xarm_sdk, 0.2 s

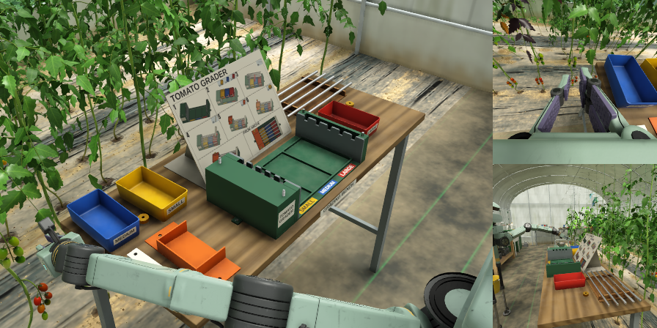R 1037 244 129, 86 -19 -48, -16 -98 10, 16. Base. Camera 198 641 957, 48 -65 -59, -81 -59 0
arm.set_servo_cartesian([1036.9, 244.2, 128.8, 168.7, -60.8, 0.7])
arm.set_gripper_position(115)
base.move(0.0, 0.0, 0.0)

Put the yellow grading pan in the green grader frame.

arm.set_servo_cartesian([1030.3, 246.6, 118.9, 169.3, -58.2, -0.1])
